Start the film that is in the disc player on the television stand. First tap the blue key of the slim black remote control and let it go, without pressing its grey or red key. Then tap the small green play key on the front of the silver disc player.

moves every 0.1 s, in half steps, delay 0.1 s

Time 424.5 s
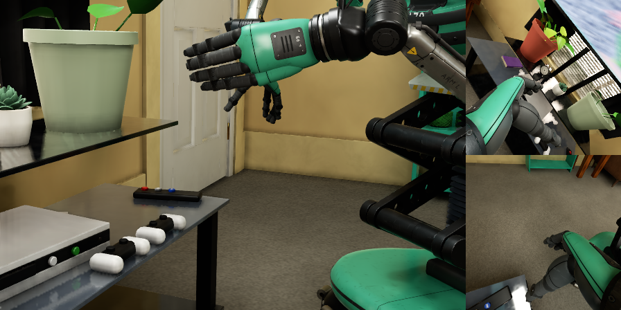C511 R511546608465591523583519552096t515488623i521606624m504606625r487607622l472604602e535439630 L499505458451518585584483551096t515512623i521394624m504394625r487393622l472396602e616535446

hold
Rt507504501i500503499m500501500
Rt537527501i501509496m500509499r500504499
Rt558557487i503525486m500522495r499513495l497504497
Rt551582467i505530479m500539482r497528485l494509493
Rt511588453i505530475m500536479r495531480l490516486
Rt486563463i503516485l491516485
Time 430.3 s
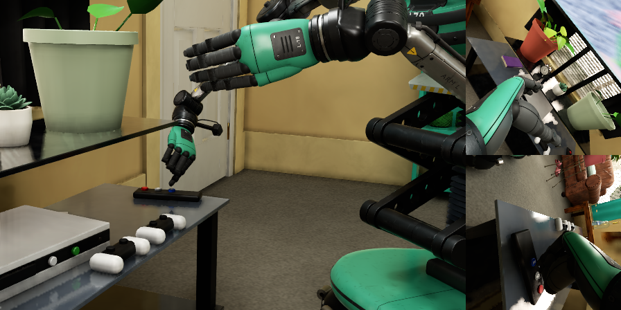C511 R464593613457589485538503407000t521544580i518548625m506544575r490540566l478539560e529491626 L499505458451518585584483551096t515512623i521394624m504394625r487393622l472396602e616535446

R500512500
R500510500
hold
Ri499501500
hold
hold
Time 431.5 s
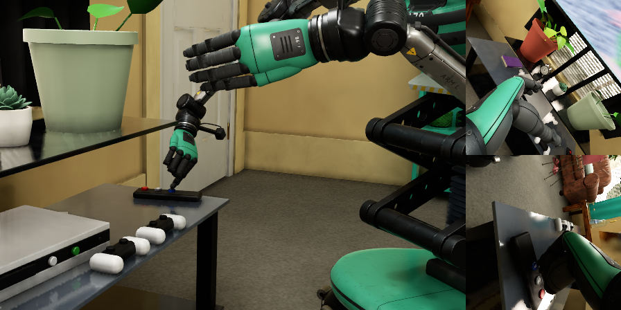C511 R466593608455588484533500406000t521544580i517549625m506544575r490540566l478539560e532488629 L498505458451518586584483551096t515512623i521394624m504394625r487393622l472396602e616535446

R524492430482522508500
R521492426479522507500
R517492428479524507500
R513492427481524506500e508496504
R511490427480524504500e504504501
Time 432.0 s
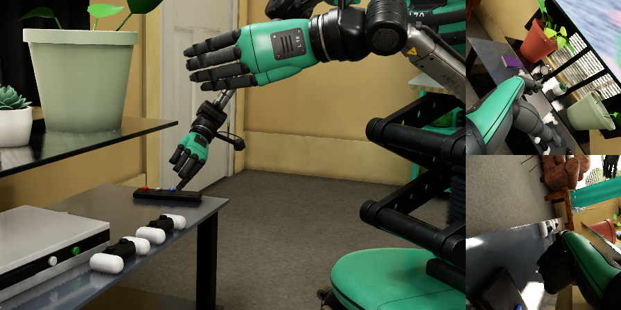C511 R472591590446582480513485402000t521544580i517548624m506544575r490540566l478539560e535484632 L499505458451518586584483551096t515512623i521394624m504394625r487393622l472396602e616535446

R505488427478526505500e506514500
R501490424476528505500e510526497
R496488420476528505500
R490484419476528503500
R487486418475530501500
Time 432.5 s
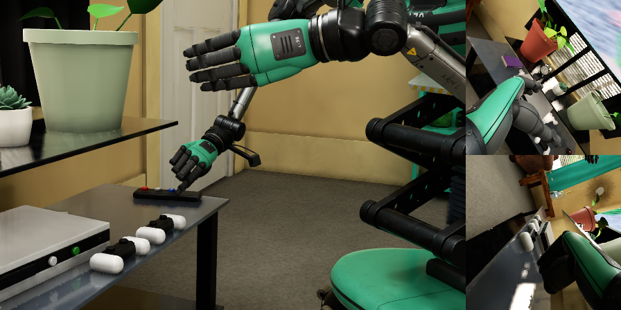C511 R472589571439576479493468405000t521544580i517548624m506544575r490540566l478539560e537489632 L498505458451518586584483551096t515512623i521394624m504394625r487393622l472396602e616535446

R480486416475530501500
R476486415475530501500
R471488415475532500500
R469488415477532499500
R465490415478532496500e530586436
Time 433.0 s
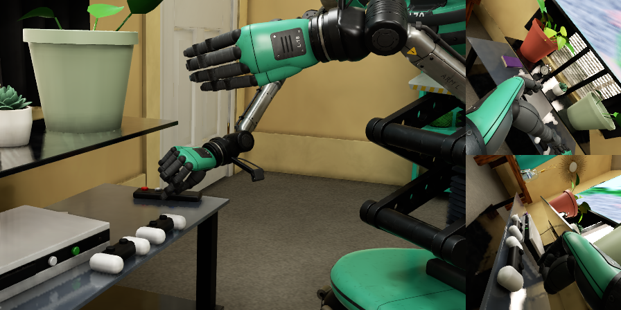C511 R466586545433571480467447422000t521544580i517548624m506544575r490540566l478539560e546511622 L499505458451518585584483551096t515512623i521394624m504394625r487393622l472396602e616535446

R461494414477532495500e524584421
R457498411479532494500e519580406
R457500411481534493500e513572393
R456504411482534491500
R456510411485534486500
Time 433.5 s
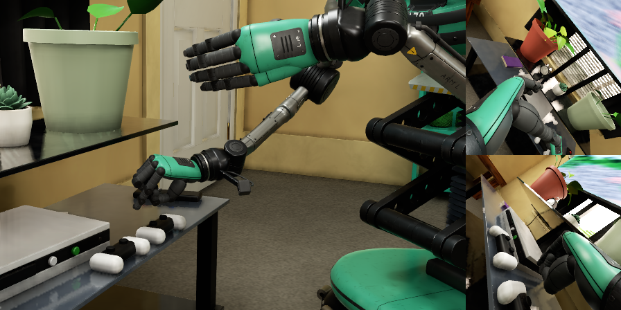C511 R456585524432571485446437444000t521544580i517548624m506544575r490540566l478539560e550527603 L499505458451518585584483551096t515512623i521394624m504394625r487393622l472396602e616534446

R456516411491534484500
R459518416494532481500
R465518427498528482500
R469516442501524483500
R477512461502518487500
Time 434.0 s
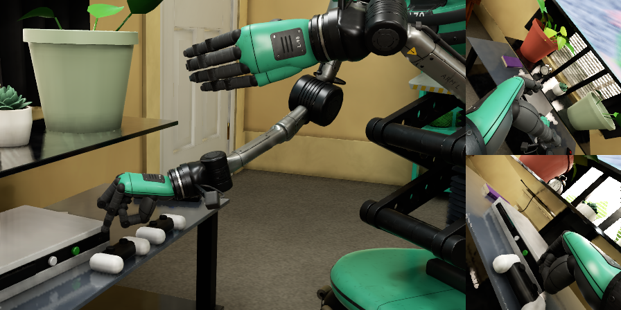C511 R445589500441581500423444470000t521544580i517548624m506544575r490540566l478539560e544534566 L499506458451518585584483551096t515512623i521394624m504394625r487393622l472396602e616534446

R487508479501510491500
R495504491
hold
hold
hold
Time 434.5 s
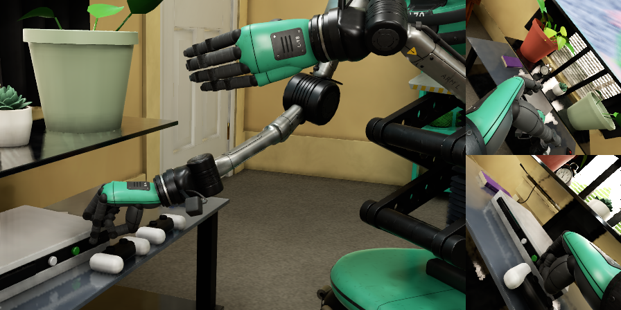C511 R443591496446584504418448475000t521544580i517548624m506544575r490540566l478539560e542533560 L499505458451518585584483551096t515512623i521394624m504394625r487393622l472396602e616534446

hold
R496506493
R491514484
R481518481
R475518487
R474512498
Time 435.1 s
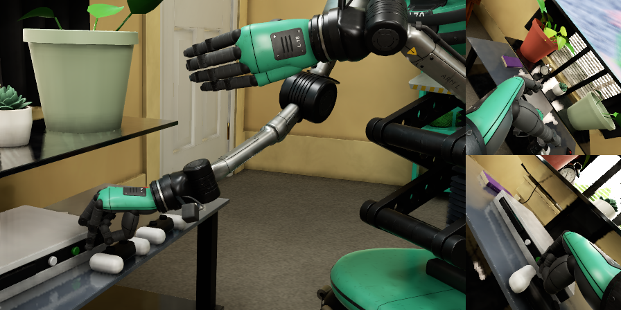C511 R440594494445584504418448475000t521544580i517548624m506544575r490540566l478539560e537529554 L499506458451518585584483551096t515512623i521394624m504394625r487393622l472396602e616534446

R480506504
R487500506
R491498505i500501500
R497498503
R506496498i499504502
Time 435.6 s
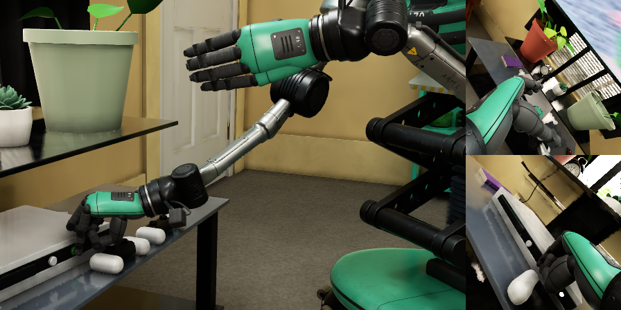C511 R436595494446584504418448475000t521544580i518544623m506544575r490540566l478539560e535527552 L499505458451518585584483551096t515512623i521394624m504394625r487393622l472396602e616534446

R519486488
R531474478499502498500i499505502
R544462465i500501500
R553456454499502498500e536516501
R561450445497502497500e527512500
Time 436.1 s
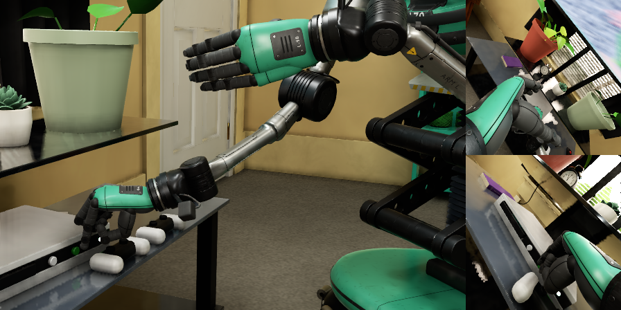C511 R442591489446584504418449475000t521544580i517549625m506544575r490540566l478539560e540530553 L498505458451518586584483551096t515512623i521394624m504394625r487393622l472396602e616534446

R564448442496502495500i500497499e520508498
R559450448496502493500e510502499
R552460459496502493500e505502496
R535472470496502495500e501500497
R524484482i500501500e499500498
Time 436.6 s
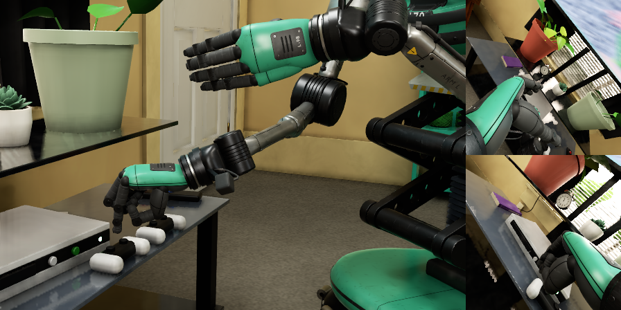C511 R459577475450587502415452479000t521544580i518545623m506544575r490540566l478539560e545532553 L499505458451518586584483551096t515512623i521394624m504394625r487393622l472396602e616535446

R510490491
Ri500500501
R500500500
hold
Ri499502501
Rt499500508i499511503m500500504r500500501
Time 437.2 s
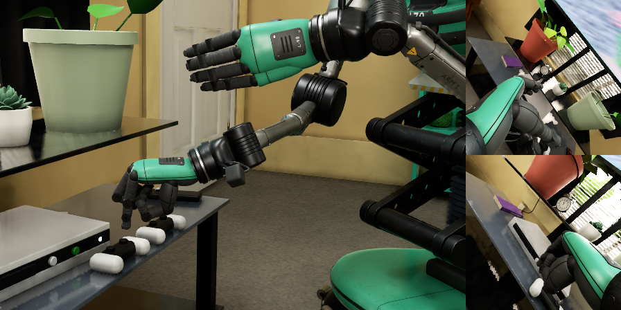C511 R461576473451587502414452479000t521544580i518546624m506544575r490540566l478539560e545532552 L499506458451518585584483551096t515512623i521394624m504394625r487393622l472396602e616535446

Rt498493527i499529505m499503520r500498513l501498505
Rt495470542i500540503m498524542r499510539l500500526
Rt495446534i504548498m498548544r497547554l497525546
Rt496451517m499557529r498565541l493560538
Rt498471502i504520496m500541510r499549518l494563516
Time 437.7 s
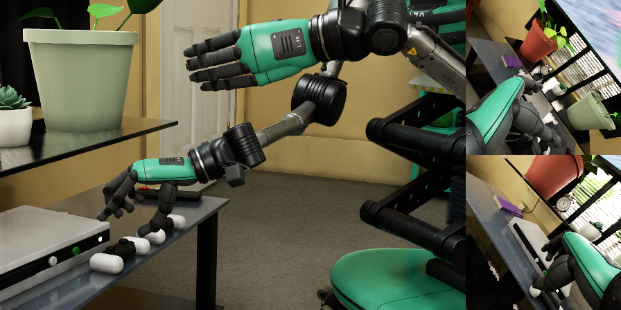C511 R461576473451587502414452479077t516499625i519595627m504586625r488578622l474561607e545532552 L499505458451518586584483551096t515512623i521394624m504394625r487393622l472396602e616535446

Rt499489498m500520501r500522500l498539498
Ri501507498m500507499r500511498l500514495
Rl500505497
Rl500504498
hold
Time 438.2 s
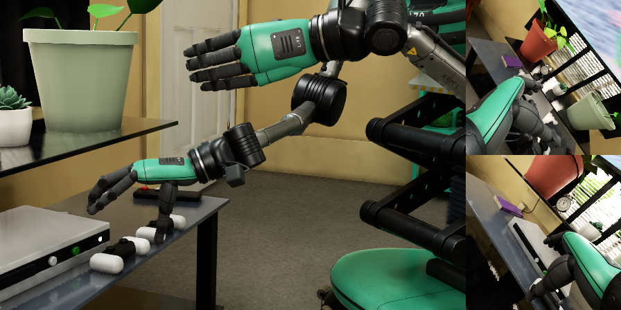C511 R461576473451587502414452479096t515488623i521606624m504606625r487606622l472602604e545532552 L499505458451518586584483551096t515512623i521394624m504394625r487393622l472396602e616535446

hold
hold
hold
hold
hold
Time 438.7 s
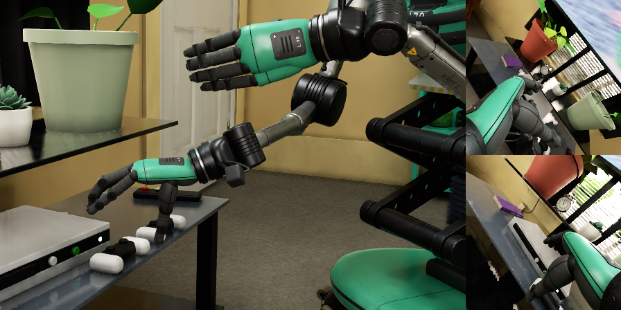C511 R461576473451587502414452479096t515488623i521606624m504607625r487607622l472604602e545532552 L499505458451518585584483551096t515512623i521394624m504394625r487393622l472396602e616534446

hold
hold
hold
hold
hold
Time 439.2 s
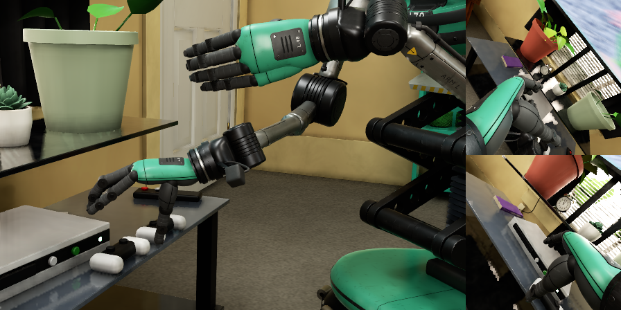C511 R461576473451587502414452479096t515488623i521606624m504607625r487607622l472604602e545532552 L499505458451518585584483551096t515512623i521394624m504394625r487393622l472396602e616534446

done
